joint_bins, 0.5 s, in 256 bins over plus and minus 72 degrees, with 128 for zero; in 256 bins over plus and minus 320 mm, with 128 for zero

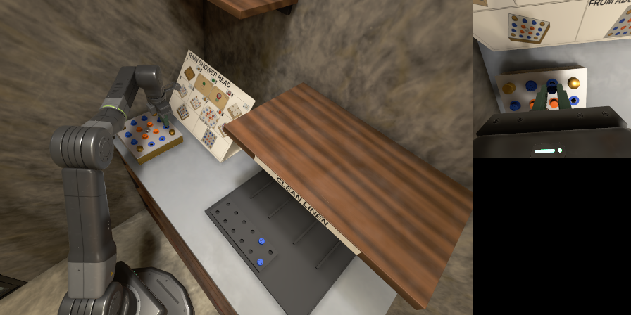R joints -39 49 41 -3 87 49, 625 359 84, 8 -1 -100, -16 -99 0, 19. Torso joints 290. Base. Camera 216 -278 803, 52 32 -79, 63 -77 10

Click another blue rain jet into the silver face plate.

128 129 129 128 127 127 0 128 128 128 128
